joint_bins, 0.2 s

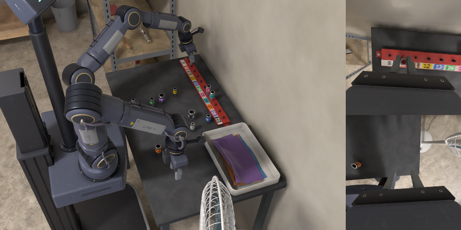R joints -20 -2 -35 124 -25 55 0, 308 -323 169, 0 0 -100, -1 -100 0, 40. L joints 17 55 -6 54 -11 51 -16, 658 412 65, 25 0 -97, 0 -100 0, 17. Torso joints 504. Base. Camera 44 -1061 1225, 23 67 -70, 94 -33 0

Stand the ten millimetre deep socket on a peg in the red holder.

128 128 128 128 128 128 128 94 128 129 128 129 128 125 128 20 128 128 128 128
